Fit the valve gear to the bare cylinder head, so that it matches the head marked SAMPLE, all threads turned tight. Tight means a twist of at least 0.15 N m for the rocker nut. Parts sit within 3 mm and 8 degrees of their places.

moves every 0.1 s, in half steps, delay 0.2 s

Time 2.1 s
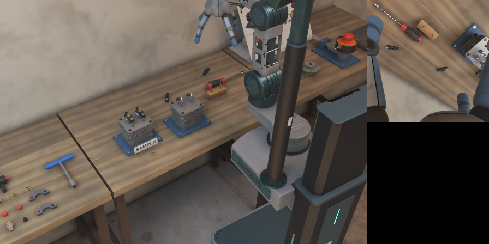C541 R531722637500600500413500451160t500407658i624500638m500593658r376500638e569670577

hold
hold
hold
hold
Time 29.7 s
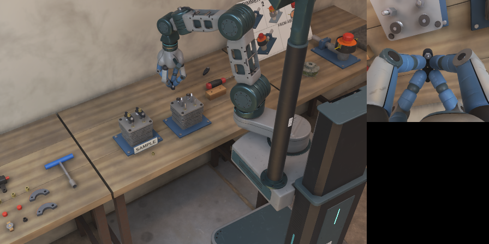C541 R486759606499600501408499540014t500483656i517500656m500516656r484500655e543672566

R566490456498478499500
R545504470499486497500
R523516484499492497500
R509516494
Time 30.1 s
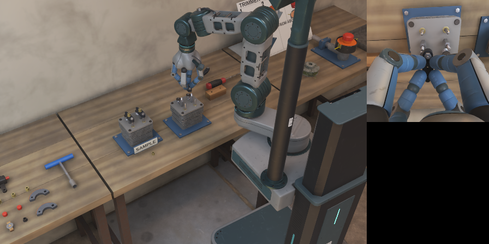C541 R501755595499600501402499522014t500483656i517500656m500516656r484500655e560670556

R503506499498500499500
hold
hold
R500500500
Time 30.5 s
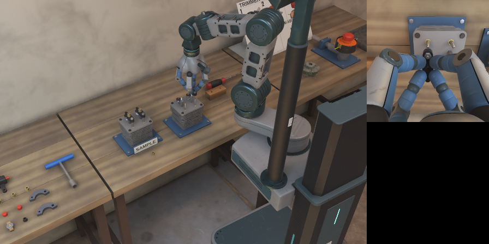C541 R504757593500600501402500518014t500483656i517500656m500516656r484500655e562670555

R501504498
R501506498
R500508500
R500510500
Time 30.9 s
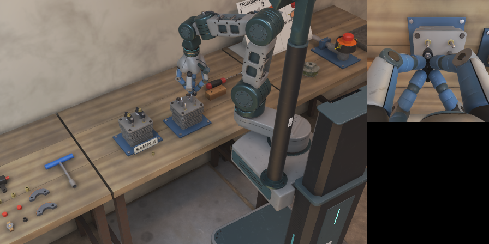C541 R504757593500600500402500519014t500483656i517500656m500516656r484500655e562670555

R500512500
R500510500
R500510500
R500512500
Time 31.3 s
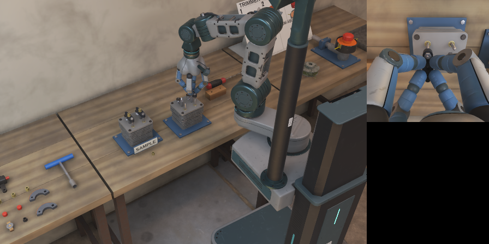C541 R504760593500600500402500519014t500483656i517500656m500516656r484500655e561670556

R500512500
R500510500
R502510501
R502510501
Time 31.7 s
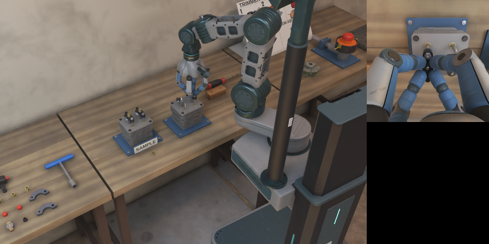C541 R504762593500600500402500519014t500483656i517500656m500516656r484500655e560670556

R500506500
R500500500
hold
hold
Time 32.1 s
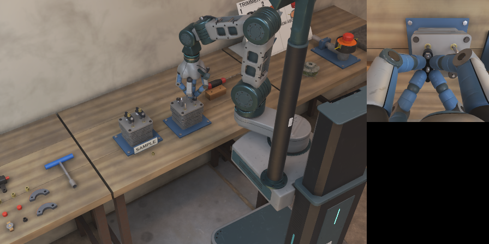C541 R504764593500600500402500519014t500483656i517500656m500516655r484500655e560670556

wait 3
R500498500m500488494r512500494
Rt500504498i492500496m500493497r507500497
Rt500497500i502500499m500503500r497500500
Rt500492502i509500502m500510502r491500502
Rt500491502i510500502m500512502r489500502
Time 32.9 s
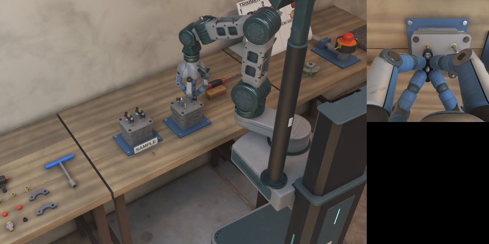C541 R504763593500600500402500519014t500483656i517500656m500516656r484500655e560670556

Rm500508502r492500502
R500496500t500496500i505500501m500505501r494500501
R500482500i503500500m500503500r497500500
R501470506500498500500
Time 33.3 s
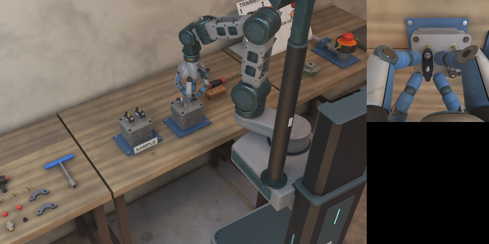C541 R504763593500600500402500519033t500474658i526500658m500526658r474500657e560670556

R508468527500494500500t500499500
R512476554500492500500
R517500579498488499500
R518524592498484499500
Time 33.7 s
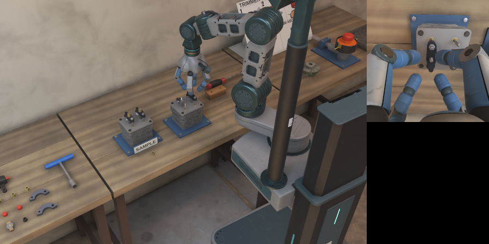C541 R505757597500600500401500516037t500472657i528500657m500528657r472500657e562670556

R519536597500484500500
R519536597502484501500
R520534596502484501500
R520536598502484501500
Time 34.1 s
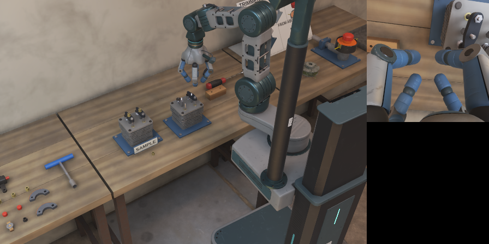C541 R509762616500600499400500506038t500471657i528500657m500529657r472500657e558670568

R520536598502484501500
R519536597503484499500
R519534597503484499500
R519534597502484501500
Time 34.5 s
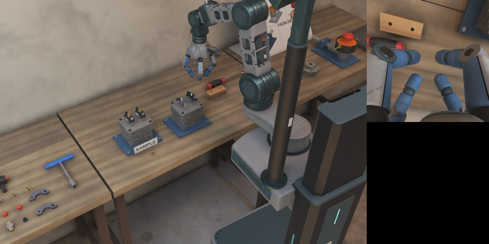C541 R513770637500600499400500493038t500471657i529500657m500529657r472500657e554673584

R520536598502484501500
R520536598502484501500
R519536597502484501500
R520536596502484501500
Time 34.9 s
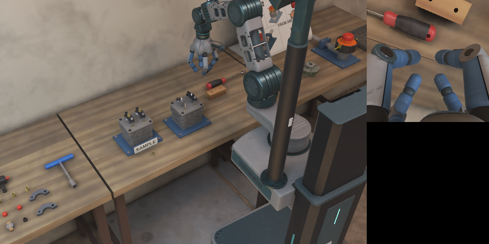C541 R517777657500600499402500481038t500471657i529500657m500529657r472500657e551680601

R517536589503486499500
R514536579504486501500
R508534552
R505532525502496501500
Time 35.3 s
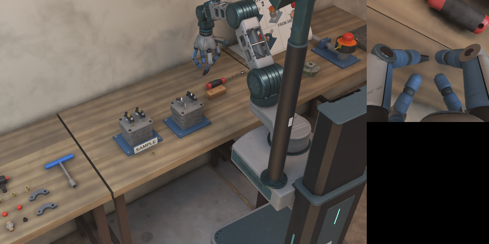C541 R521784675501600499404500472038t500471657i529500657m500529657r472500657e551691616

R500518507
R499506502
hold
hold
